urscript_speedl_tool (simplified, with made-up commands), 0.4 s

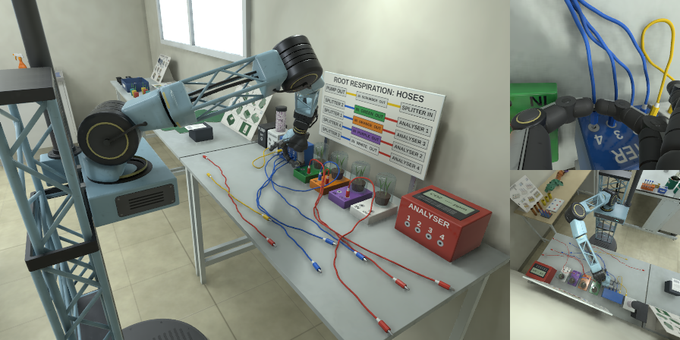R 162 610 1365, -16 94 30, -53 -34 77, 0, tips 0 -14 158, 30 109 168, 0 10 160, -30 109 168. Base. Camera 659, 0 43 90, 100 0 0

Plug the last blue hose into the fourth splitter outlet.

speedl(in_tool([-0.012, 0.001, 0.011, 0.00, 0.00, 0.00]), a=5)
rq_move(255)
set_thumb([0.000, 0.000, 0.000])
set_index([0.000, 0.000, 0.000])
set_middle([0.000, 0.000, 0.000])
set_ring([0.000, 0.000, 0.000])
set_base([0.000, 0.000, 0.000])
